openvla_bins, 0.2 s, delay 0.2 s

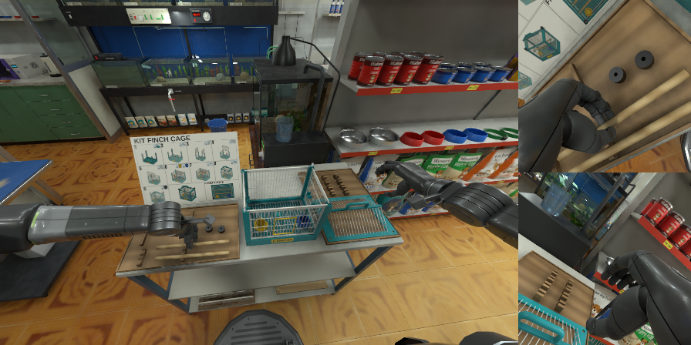R 418 34 578, -5 33 94, -11 -94 32, 60, tips 15 9 124, 21 84 126, 4 84 126, -12 84 122, -28 87 109. L -235 245 597, -4 91 42, 13 42 -90, 8, tips 15 -36 124, 24 -59 125, 6 -58 125, -9 -40 62, -21 -40 56. Base. Head -5 43. Camera 628, 0 -73 -68

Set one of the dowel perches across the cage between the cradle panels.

128 128 128 128 128 128 159 128 128 128 128 128 128 128 128 128 128 128 128 128 128 128 131 103 108 143 130 128 0 128 128 128 128 128 128 128 128 128 128 128 128 128 128 127 128 128 128 128 128
